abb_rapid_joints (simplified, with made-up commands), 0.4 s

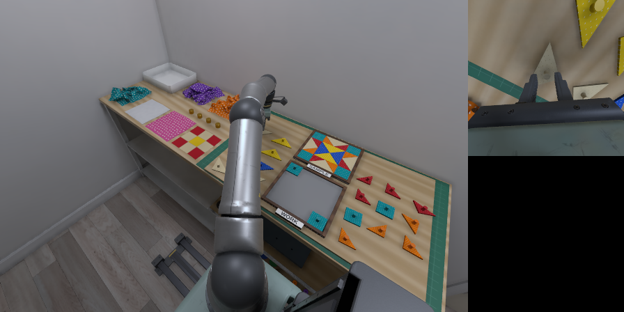R joints 54 63 -23 47 21 73 70, 363 -627 871, 0 0 -100, -62 78 0, 30. Torso joints 474. Base. Camera -18 87 1486, 43 -54 -72, -79 -62 0
MoveAbsJ [54.2,63.1,-22.5,46.8,20.9,73.2,70.3], v10, fine, tool0;
g_MoveTo 29.6;
Set_torso [473.6];
Set_base [0.0,0.0,0.0];

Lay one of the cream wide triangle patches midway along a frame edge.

MoveAbsJ [54.1,64.1,-22.3,47.6,21.1,71.4,70.1], v50, fine, tool0;
Set_base [-0.1,0.0,0.0];
